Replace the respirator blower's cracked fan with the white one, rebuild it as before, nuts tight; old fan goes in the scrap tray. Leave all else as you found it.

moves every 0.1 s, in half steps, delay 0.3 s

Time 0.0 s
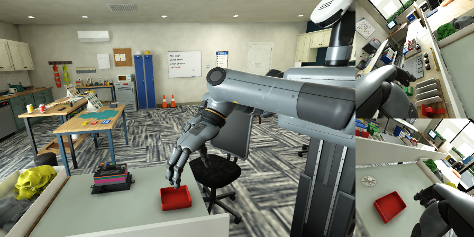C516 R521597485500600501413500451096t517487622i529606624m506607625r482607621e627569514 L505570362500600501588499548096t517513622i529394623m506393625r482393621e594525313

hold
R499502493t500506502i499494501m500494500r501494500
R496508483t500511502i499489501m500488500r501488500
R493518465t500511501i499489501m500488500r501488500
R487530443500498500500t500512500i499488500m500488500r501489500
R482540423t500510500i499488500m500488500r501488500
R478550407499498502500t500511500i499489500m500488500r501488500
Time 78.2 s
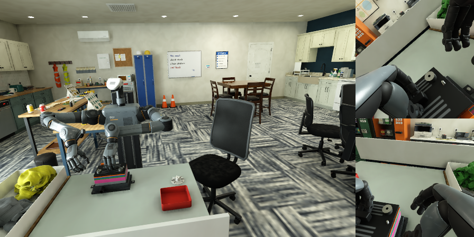C516 R359635490553585505499507400044t517516623i526577625m506577625r485578621e266587573 L394643496500600500492500600011t517468624i525441625m506441624r486442621e476600558

hold
hold
L499492502
L500484500499498497500
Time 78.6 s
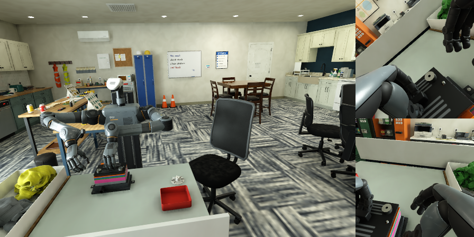C516 R359635490553585505499506400044t517516623i526577625m506577625r485578621e266587573 L395642496500600500492500600011t517468624i525441625m506441624r486442621e476600558

L500476500
L502468501
L512466503
L525468502
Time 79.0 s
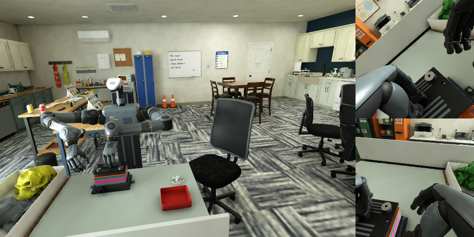C516 R359635490553585505499506400044t517516623i526577625m506577625r485578621e266587573 L395640496501600500491500600011t517468624i525441625m506441624r486442621e476599558

L552480500
L578492500
L589498500e562494549
L591500501e559486550
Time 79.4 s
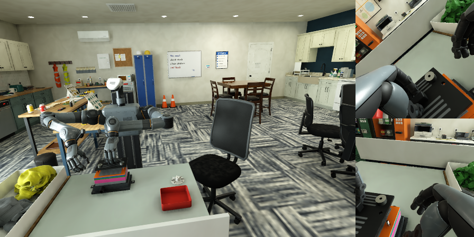C516 R359635490553585505499506400044t517516623i526577625m506577625r485578621e266587573 L399633496501600500491500600010t517468624i525440625m506441624r487443621e478596559

L589500500
L587498499
L587498499t503479493m500507497r500503499
L586500501
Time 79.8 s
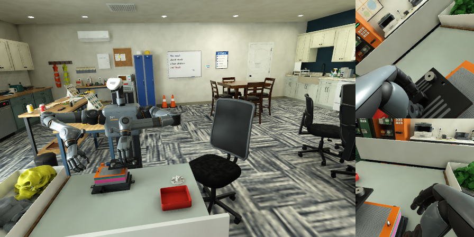C516 R359635490553585505499506400044t517516623i526577625m506577625r485578621e266587573 L418633496501600500491500600010t517468624i525440625m506441624r487443621e491595569

L584506500
L578514500
L561534499501502498500
L544556499
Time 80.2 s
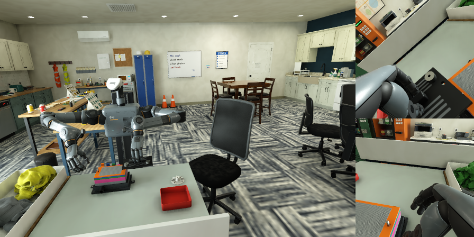C516 R359635490553585505499506400044t517516623i526577625m506577625r485578621e266587573 L439634496501600500491500600010t517468624i525440625m506442624r487443621e502593584

L532572500500502500500e511516520
L526580500e507520516
L523580501500502500500e503526508
L520578499e502530510
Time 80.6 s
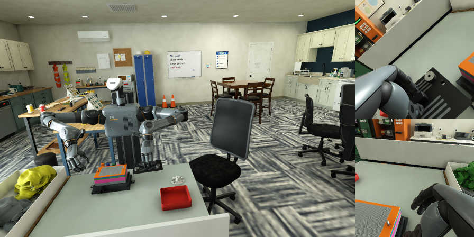C516 R359635490553585505499506400044t517516623i526577625m506577625r485578621e266587573 L449643496501600500492500600010t517468624i525440625m506442624r487443621e505594590

L513562501e500524504
L504544500
L502534501
L500524500
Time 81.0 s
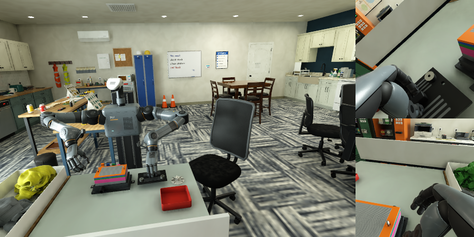C516 R359635490553585505499506400044t517516623i526577625m506577625r485578621e266587573 L454661496501600501493499600010t517468624i525440625m506442624r487443621e506601593

L500518500
L499512502
L499506502
L499502502500502500500t501480493m500508496r500502499
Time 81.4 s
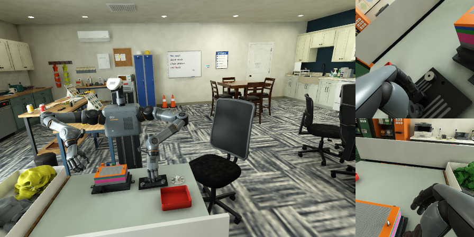C516 R359635490553585505499506400044t517516623i526577625m506577625r485578621e266587573 L455667496501600501493500600010t517468624i525440625m506442624r487443621e506603593

L500502500
hold
L500504500t501484495i499508497m500506497
L500502500t500495499i500503499m500502499r500501500
